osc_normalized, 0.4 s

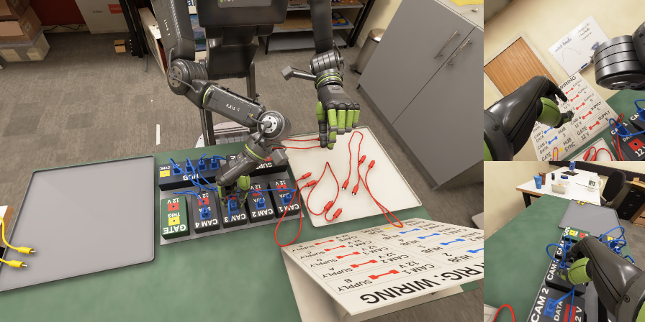R 618 -124 82, 47 -2 -88, -4 -100 0, 2, tips 15 35 125, 18 59 126, 7 45 63, -10 43 57, -22 42 51. L 569 100 229, 71 -15 -68, -66 16 -73, 12, tips 15 -27 124, 15 -66 125, 6 -43 74, -10 -41 66, -21 -39 59. Base. Camera 847 -177 625, -54 15 -82, 20 98 5

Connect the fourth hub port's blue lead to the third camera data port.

[-0.012, 0.001, -0.056, -0.058, 0.026, 0.000, 1.00, 0.000, 0.000, 0.000, 0.006, -0.002, -0.002, 0.000, 0.000, 0.000, -0.006, 0.000, -0.005, 0.000, 0.000, 0.000, 0.000, 0.000, 0.000, 0.000, 0.000, 0.000, 0.74, 0.000, 0.000, 0.000, 0.000, 0.000, 0.000, 0.000, 0.000, 0.000, 0.000, 0.000, 0.000, 0.000, 0.000, 0.000, 0.000, 0.000, 0.000]
